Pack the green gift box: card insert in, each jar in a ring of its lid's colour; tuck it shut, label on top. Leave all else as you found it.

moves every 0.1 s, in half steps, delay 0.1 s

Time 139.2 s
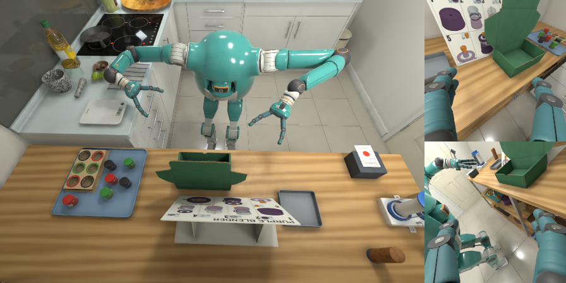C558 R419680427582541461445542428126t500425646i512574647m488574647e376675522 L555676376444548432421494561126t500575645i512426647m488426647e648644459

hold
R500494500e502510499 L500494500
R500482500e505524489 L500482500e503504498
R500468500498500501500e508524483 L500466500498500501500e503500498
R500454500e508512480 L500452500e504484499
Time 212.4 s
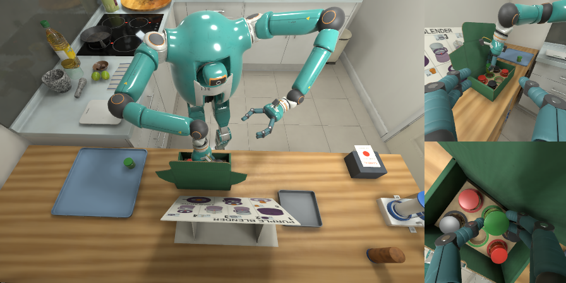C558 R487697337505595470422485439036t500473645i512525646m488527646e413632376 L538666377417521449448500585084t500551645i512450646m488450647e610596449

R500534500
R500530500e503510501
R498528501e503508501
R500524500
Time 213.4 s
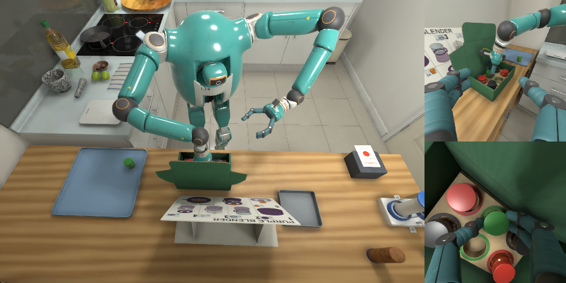C558 R487708337504595470422484440036t500473645i512525646m488527646e414638377 L538666377417521449448500585084t500551645i512450646m488450647e610596449

Rt500498500i500502500m500502500
Rt500497500i500503500m500503500
Ri500503500m500503500
hold
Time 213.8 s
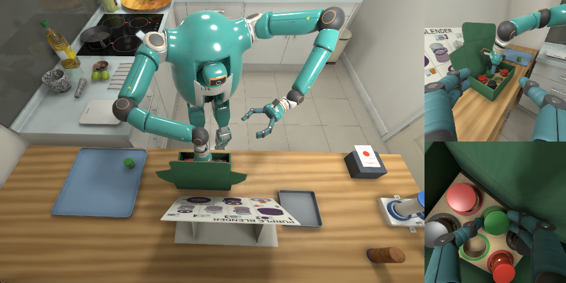C558 R487708337504595470422484440042t500470645i512528646m488530646e414638377 L538666377417521449448500585084t500551645i512450646m488450647e610596449

Rt500499500i500502500m500501500
R500498500t500499500
R500482500t500498500
R499462503i500501500
R498444511
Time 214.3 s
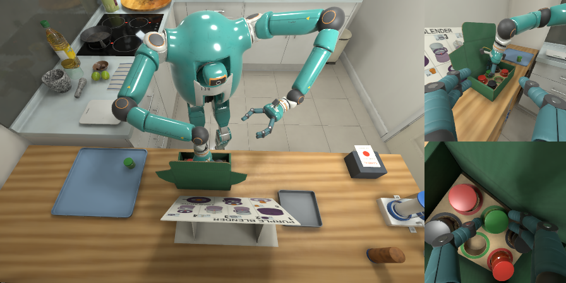C558 R487705337504595470422484440045t500468645i512530646m488531646e414637377 L538666377417521449448500585084t500551645i512450646m488450647e610596449

R491438523
R459446539506500501500
R425456553510500501500e424460522
R400468555511500502500
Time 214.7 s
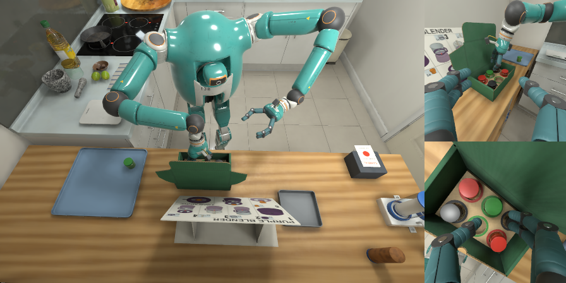C558 R481693344504596472422486439046t500468645i512531646m488531646e408631378 L539666377417521449448500585084t500551645i512450646m488450647e610596449

R389476550511500502500
R381488539513500501500
R377500525514500503500
R375506511514500503500
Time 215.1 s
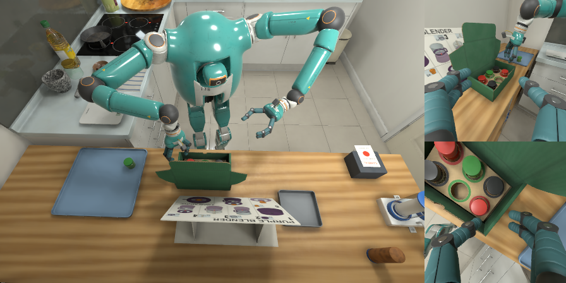C558 R456689354503598480422490438046t500468645i512531646m488531646e387623388 L538666377417521449448500585084t500551645i512450646m488450647e610596449

R375508504514500503500
R376508501513500501500
R376508501511500502500
R374510503511500502500
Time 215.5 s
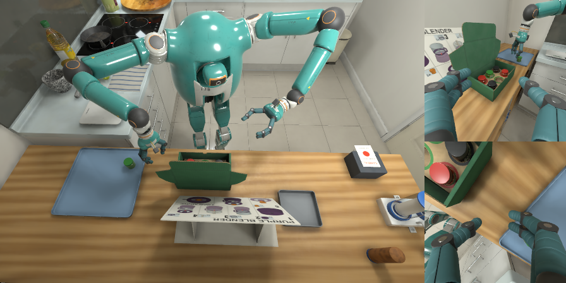C558 R429691355502599489422495437046t500468645i512531646m488531646e371617404 L538666377417521449448500585084t500551645i512450646m488450647e610596449

R377510503511498502500
R385510505511498502500
R398508503511500502500
R423506501508500502500
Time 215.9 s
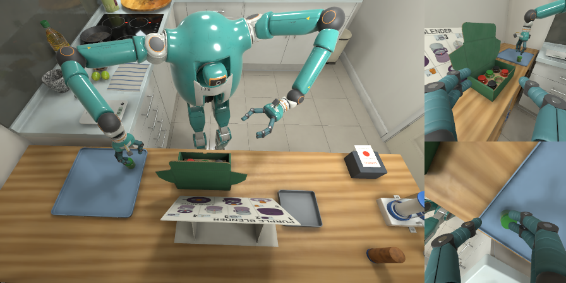C558 R403693356501600497423499436046t500468645i512531646m488531646e363611416 L538666377417521449448500585084t500551645i512450646m488450647e610596449

R448504501504500502500
R474502501
hold
hold
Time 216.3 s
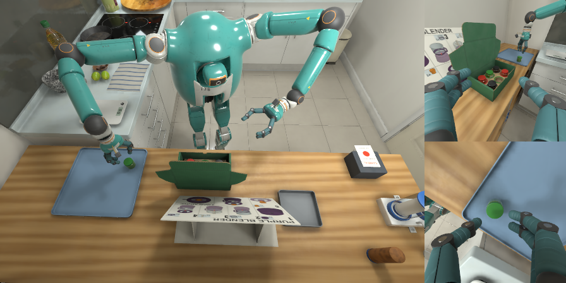C558 R393694356500600500423500436046t500468645i512531646m488531646e362610420 L538666377417521449448500585084t500551645i512450646m488450647e610596449

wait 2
R503520501t500495500i500505500m500505500
R506540501m500506500
R504548502e506514484
R503544501
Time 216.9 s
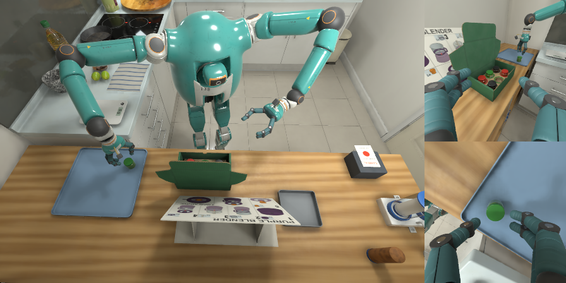C558 R394698356500600500423500436053t500464645i512534646m488534646e362611418 L538666377417521449448500585084t500551645i512450646m488450647e610596449

R502538499500500500500
R499538503
R500520500
R500506500
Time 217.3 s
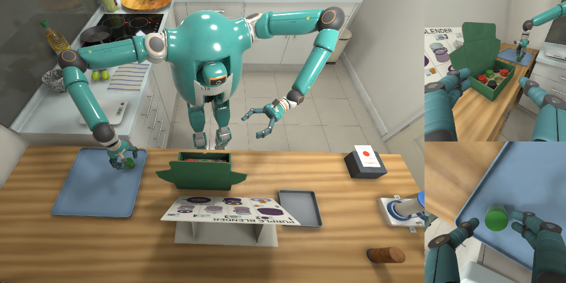C558 R394707356500600500423500436056t500463645i512536646m488536646e363615416 L538666377417521449448500585084t500551645i512450646m488450647e610596449

hold
hold
Rt500508500i500492500m500492500
Rt500512500i500488500m500488500
Rt500512500i500489500m500488500
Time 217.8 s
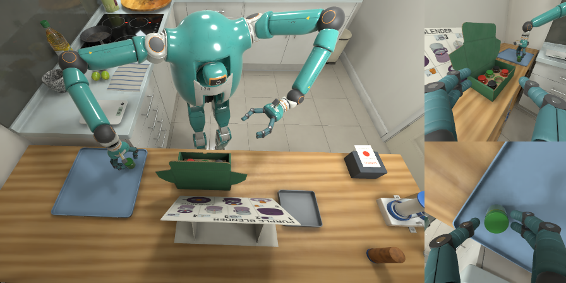C558 R394707356500600500423500436049t500467645i512532646m488533646e363615415 L538666377417521449448500585084t500551645i512450646m488450647e610596449

Rt500504500i500498500m500497500
Rt500502499i500499499m500499499
Rt500508497i500495498m500494498
Rt500513496i500490498m500489498
Ri500491498m500490498
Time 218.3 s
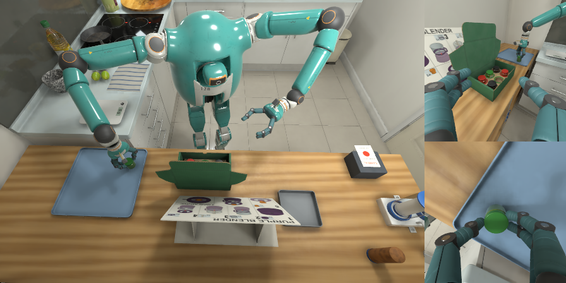C558 R394707356500600500423500436035t500474645i512525645m488527646e363615415 L538666377417521449448500585084t500551645i512450646m488450647e610596449

R500488500t500513496i500490498m500488497
R500466500t500514496i500490498
R509440499
R522422500
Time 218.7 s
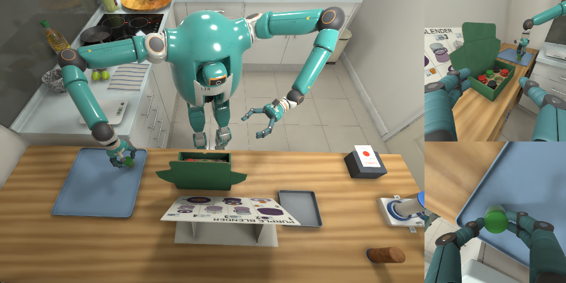C558 R395703356500600500423500436034t500475645i512524646m488526646e363613416 L538666377417521449448500585084t500551645i512450646m488450647e610596449

R548422497
R584440496
R606458496
R613464496
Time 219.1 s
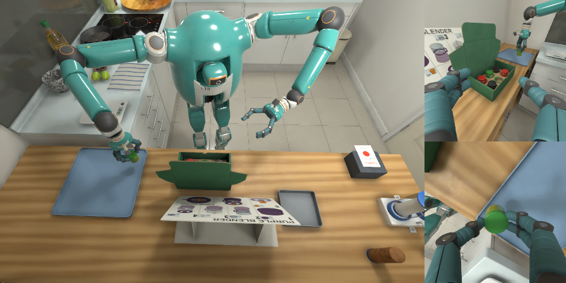C558 R408688356500600500423500436034t500475645i512524646m488526646e364610416 L538666377417521449448500585084t500551645i512450646m488450647e610596449

R613466496e541516436
R613468496500502500500e548512434
R615476495e557516431
R616484494e567518431
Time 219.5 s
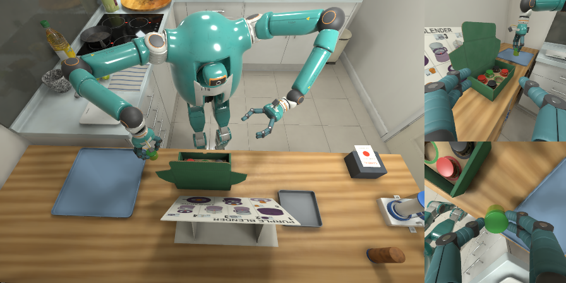C558 R433681355500600500422500437034t500475645i512524646m488526646e372614402 L538666377417521449448500585084t500551645i512450646m488450647e610597449

R618500496
R618508496500502500500
R616520497
R616522497499502498500
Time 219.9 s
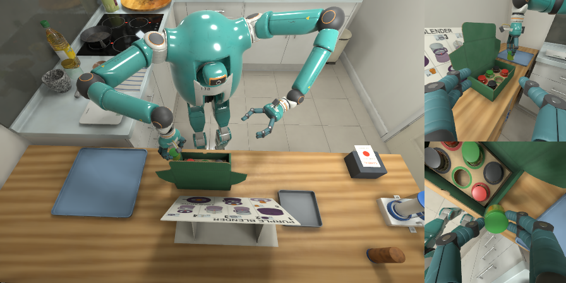C558 R459681354500600501422500438034t500475645i512524646m488526646e388619387 L538666377417521449448500585084t500551645i512450646m488450647e610596449

R610520496
R597520498e585516465
R578516498
R558512500
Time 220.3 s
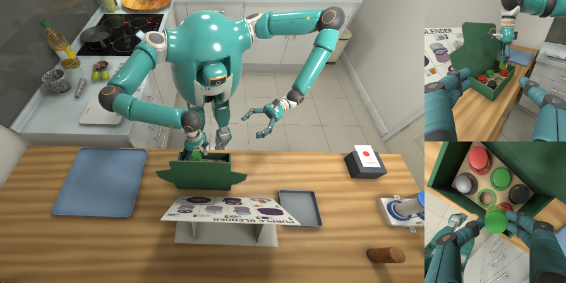C558 R481686354500600501421500438033t500475645i512524646m488526646e408624377 L538666377417521449448500585084t500551645i512450646m488450647e610596449

R535504498
R513502498
hold
hold
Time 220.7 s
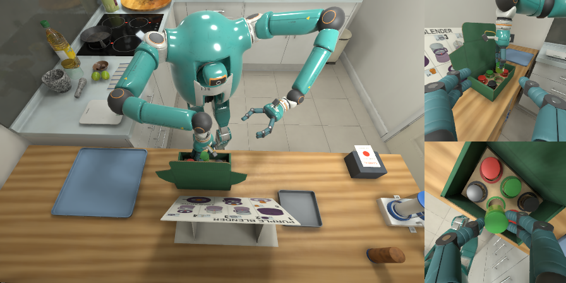C558 R488687353500600500421500438033t500475645i512524646m488526646e416626375 L538666377417521449448500585084t500551645i512450646m488450647e610596449

hold
hold
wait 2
R499518503
R499538503
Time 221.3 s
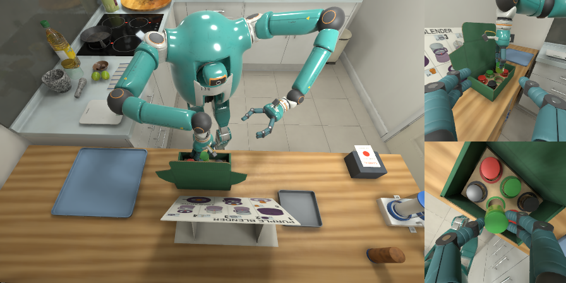C558 R488687353500600500421500438033t500475645i512524646m488526646e416626375 L538666377417521449448500585084t500551645i512450646m488450647e610596449

R499550503
R500550500
R498544501
R500536500
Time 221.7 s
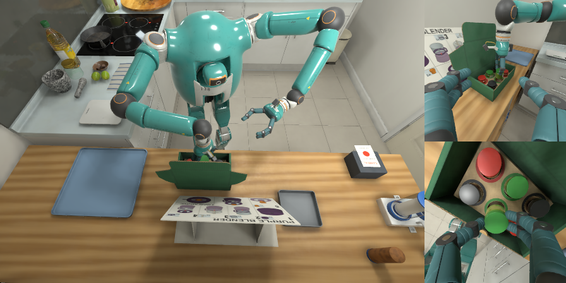C558 R488698354500600500421500438033t500475645i512524646m488526646e416631375 L538666377417521449448500585084t500551645i512450646m488450647e610596449

R500530500
R500528500
R500526500
R500522500
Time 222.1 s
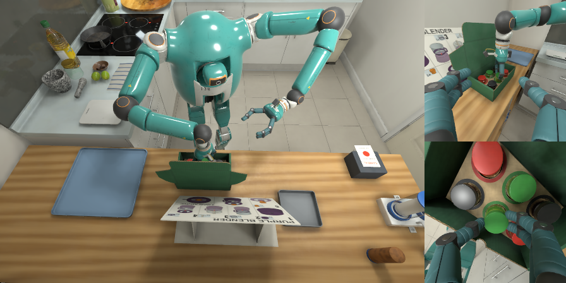C558 R488705354500600500421500438033t500475645i512524646m488526646e416635376 L538666377417521449448500585084t500551645i512450646m488450647e610596449

R500514500
hold
hold
hold
Rt500507499i500495499m500494499
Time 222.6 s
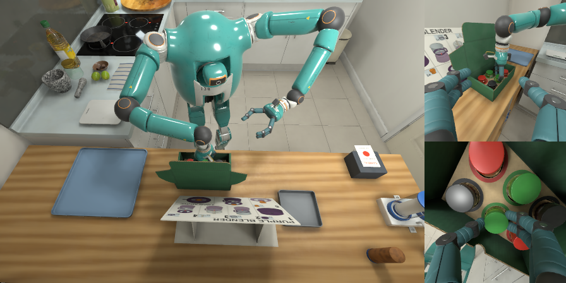C558 R488707354500600500421500438033t500475645i512524646m488526646e417637376 L538666377417521449448500585084t500551645i512450646m488450647e610596449

Rt500501500i500499500m500499500
Rt500499500i500502500m500502500
Rt500498500i500503500m500503500
Rt500497500i500504500m500504500
Rt500497500
Rt500497500i500503500m500501500
hold
R500490500t500498500i500502500m500501500e501486497
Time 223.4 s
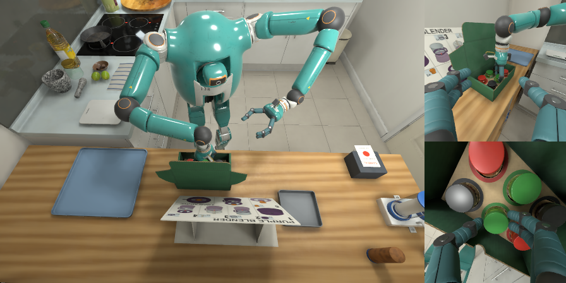C558 R488707354500600500421500438043t500470645i512529646m488531646e417637376 L538666377417521449448500585084t500551645i512450646m488450647e610596449

R500472500
R499454498
R499442498t500499500
R493432497494498494500
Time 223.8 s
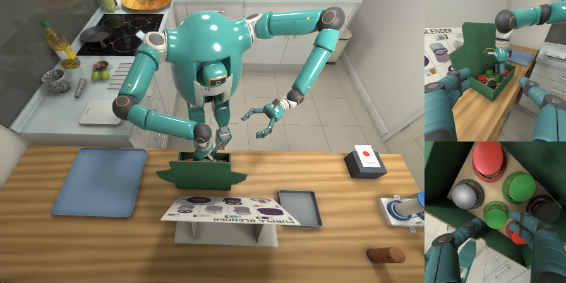C558 R487702354500600500421500438046t500468645i512531646m488531646e416633376 L538666377417521449448500585084t500551645i512450646m488450647e610596449

R479424495484496487500
R473428492481494482500
R477444494484494484500
R485468496489496491500
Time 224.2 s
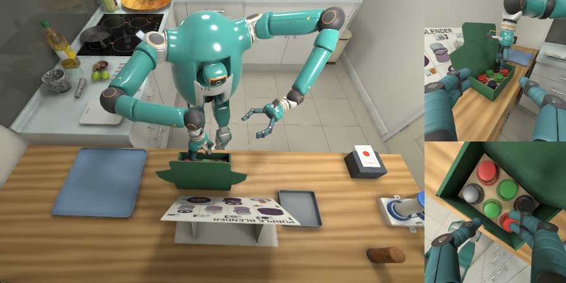C558 R484686352509599491423501436047t500468645i512531646m488531646e406626378 L538666377417521449448500585084t500551645i512450646m488450647e610596449

hold
hold
hold
hold
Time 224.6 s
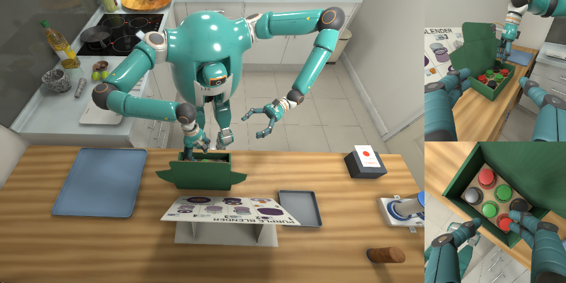C558 R482682352513598486424501435047t500468645i512531646m488531646e402624380 L539666377417521449448500585084t500551645i512450646m488450647e610596449

B500502497
B501507490
B502514479
B503521469
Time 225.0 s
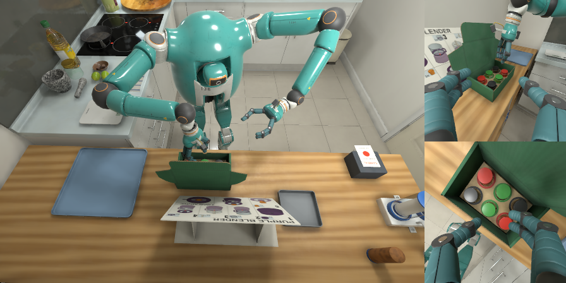C558 R481682352513598486423501436047t500468645i512531646m488531646e402624381 L538666376416521451449500586084t500551645i512450646m488450647e611596448

R504500499500500500500 B504527461
R503498501 B505531456
B506532454
B505532455
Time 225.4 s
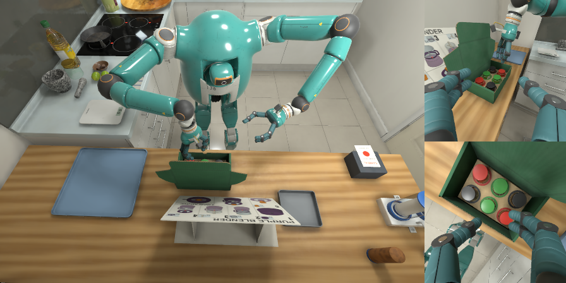C558 R479682355511598484416501446047t500468645i512531646m488531646e403624392 L538666372410521461460500592084t500551645i512450646m488450647e618596435

B505529457
B504525463
B503519472
B502512482
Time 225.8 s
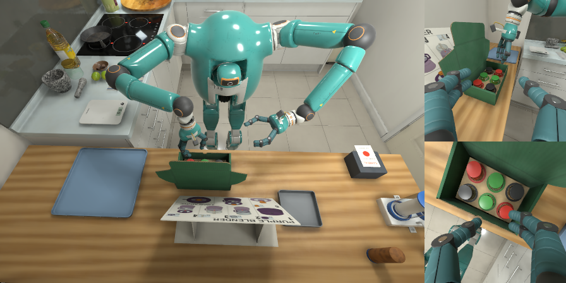C558 R477682358509598483410501457047t500468645i512531646m488532646e406624404 L538666367406521472472500596084t500551645i512450646m488450647e625596419

hold
hold
hold
hold
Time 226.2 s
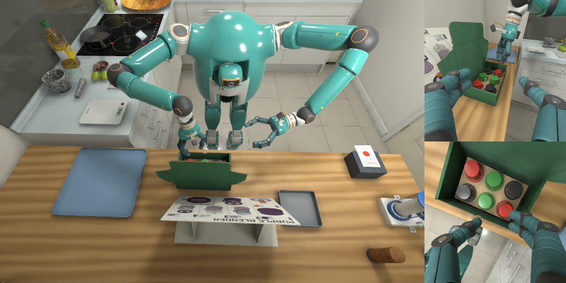C558 R476682358509598483409501459047t500468645i512531646m488532646e407624407 L537666367406521474474500597084t500551645i512450646m488450647e626596415

hold
hold
hold
hold
hold
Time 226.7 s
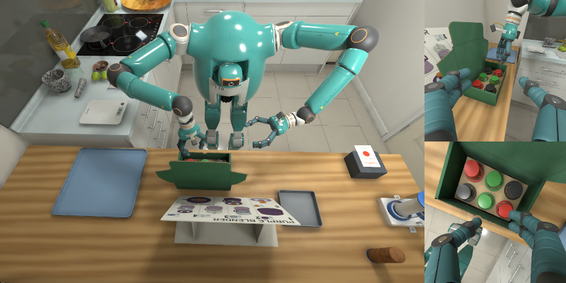C558 R476682358509598483409501458047t500468645i512531646m488531646e407624407 L537666367406521474474500596084t500551645i512450646m488450647e626596415

L508498497499498498500
L517494493496496493500
L529488490492494491500
L542484484489492488500
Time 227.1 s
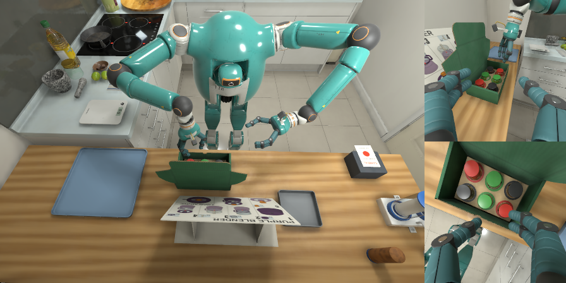C558 R476682358509598483409501458047t500468645i512531646m488531646e407624407 L540665366407523472472503596084t500551645i512450646m488450647e627595417

L553480482487488484500
L562476480483486482500
L570472482482484481500
L574470484483482482500e542484566
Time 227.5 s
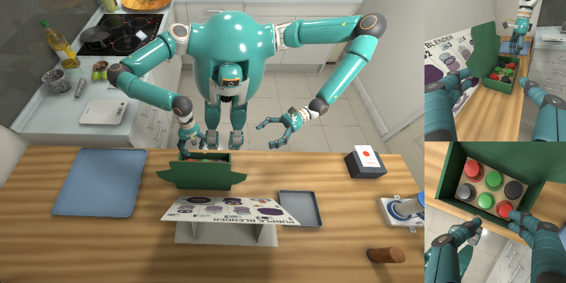C558 R476682358509598483409501458047t500468645i512531646m488531646e407624407 L552660361413530460464517592084t500551645i512450646m488450647e634591426

L576470488482480483500e544496569
L575472490482480483500e549510573
L570474494483480485500e550522575
L563480497485480488500
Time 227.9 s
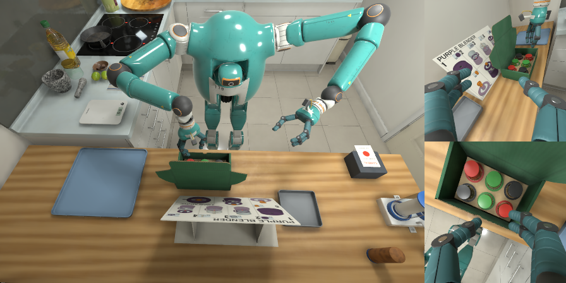C558 R476682358509598483409501459047t500468645i512531646m488531646e407624408 L569654358424534444454534582084t500551645i512450646m488450647e644591441

L552484502487480492500
L538490503489482495500e541564557
L522494504489486498500e538574547
L508500504489490498500e531586532
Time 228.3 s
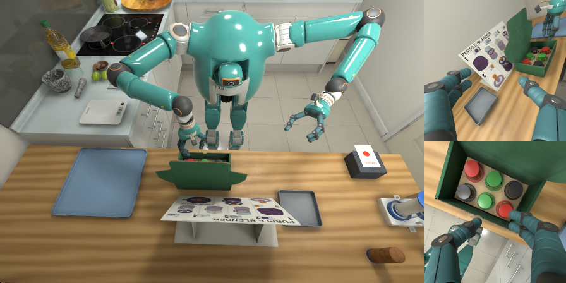C558 R476682358509598483409501458047t500468645i512531646m488531646e407624408 L579651358435532431446544571084t500551645i512450646m488450647e653601455

L491496504490494499500e525584519
L482498505493498500500e516578509
L473500503494498502500e507580500
L466502503496500501500e504570492
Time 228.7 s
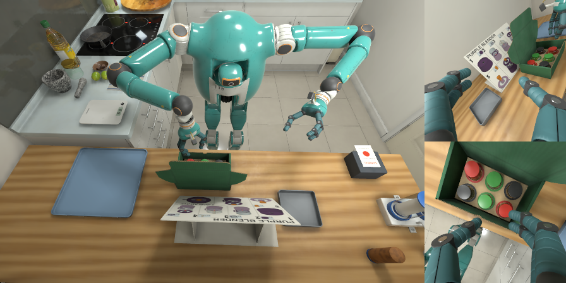C558 R476681358509598482409501458047t500468645i512531646m488531646e407623407 L577651359438527426443549566084t500551645i512450646m488450647e658618460

L465498502496502501500e501558487
L466492503494504502500
L471500503497504502500
L478498503
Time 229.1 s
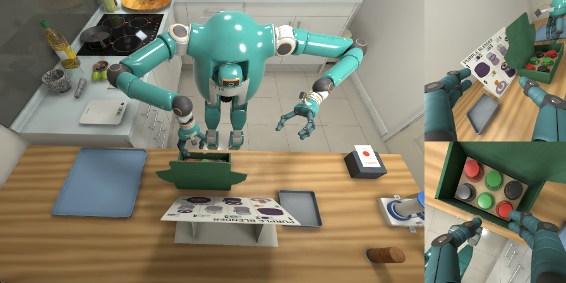C558 R476682358509598483409501458047t500468645i512531646m488531646e407624407 L570651360437524426444551565084t500551645i512450646m488450647e658632458

L485498503498502501500
L491498501
hold
hold
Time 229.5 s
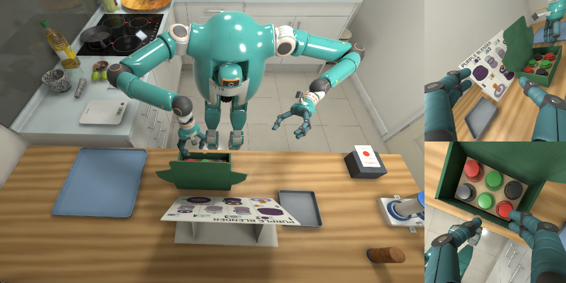C558 R476682358509598483409501458047t500468645i512531646m488531646e407624407 L567650360436523427444551565084t500551645i512450646m488450647e658637456

hold
R490496499496496498500t500501500i500499500m500499500 L480496492501504494500t500491500i500509500m500508500
R480492499495494496500t500506499i500495499m500495499 L456490481503508491500t500487500i500513500m500512500
R472490497491492494500t500502500i500499500m500499500 L436482473505512489500i500512500m500512500e479512418
R469492497491490494500t500507499i500494500m500494500 L424480469507514488500i500512500m500512500e468534406
